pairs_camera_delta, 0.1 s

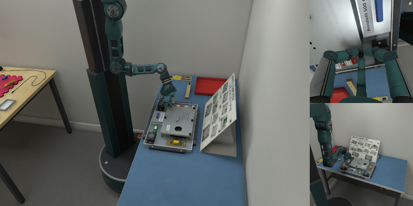R 87 10 1563, 3 79 62, -56 -50 66, 17, tips 0 -17 151, 14 8 151, -14 8 151. Base. Camera 1043, -5 -79 -62

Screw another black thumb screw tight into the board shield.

position x=+1 y=+0 z=+0 rotation rx=-1.0 ry=-18.1 rz=-15.1 grip=+4 thumb thumb_x=+0 thumb_y=-1 thumb_z=+1 index index_x=+1 index_y=+0 index_z=+1 middle middle_x=-1 middle_y=+0 middle_z=+1 | base forward=+0 left=+0 turn_left=+0.0
